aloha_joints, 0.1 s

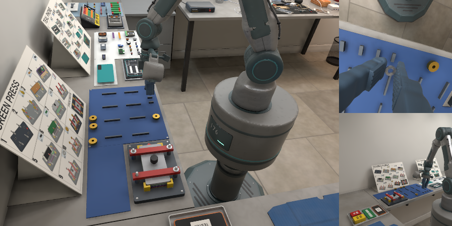R joints 38 20 126 15 38 -34, 375 -218 59, 5 16 -99, 29 94 17, 17. Torso joints 106. Base. Camera 754 540 657, -41 -65 -64, -87 49 6
[0.662, 0.358, 2.203, 0.270, 0.655, -0.587, 0.18, 0.106, 0.000, 0.000, 0.000]

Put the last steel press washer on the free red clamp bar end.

[0.574, 0.291, 2.188, 0.273, 0.724, -0.490, 0.15, 0.106, 0.000, 0.000, 0.000]
